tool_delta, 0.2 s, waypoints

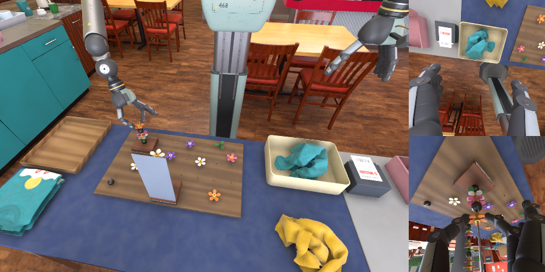R -288 554 608, 33 89 -32, 74 -3 67, 25, tips 0 -22 145, 23 87 141, 0 21 146, -23 87 141. L 449 279 532, 0 100 0, -99 0 10, 126, tips 0 76 145, 23 -74 147, 0 -74 147, -23 -74 147. Base. Camera 718, 0 72 69, 100 0 0

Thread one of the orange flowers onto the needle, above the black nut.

R504501508500500500485t500504499i500501500m500493498r500500500 L499500500500500500500 B500500500
